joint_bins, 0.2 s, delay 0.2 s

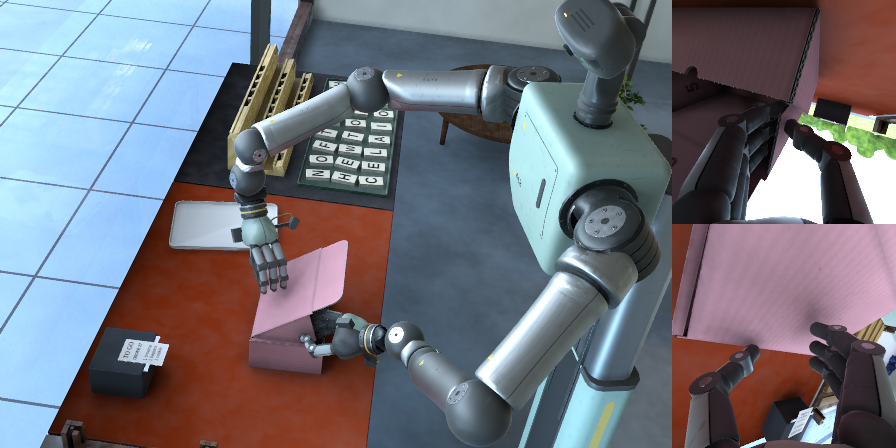R joints 80 29 -102 54 -65 35 8, 603 -168 122, -18 52 -84, -29 78 55, 57, tips 0 -38 145, 23 38 147, 0 38 147, -23 38 147. L joints 54 35 -115 107 37 -37 -20, 523 -18 108, 74 -52 -43, 48 85 -22, 0, tips 0 8 144, 23 -6 146, 0 -7 147, -23 -8 147. Torso joints 898. Base. Camera 688 1214 1344, -13 -79 -60, -99 10 8

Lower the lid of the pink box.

127 127 127 126 129 129 127 124 128 126 128 128 128 128 128 128 128 128 128 128 128 128 128 128 128 128 128 0 128 128 128 128 128 128 128 128 128 128 128 128 128 128 128 128
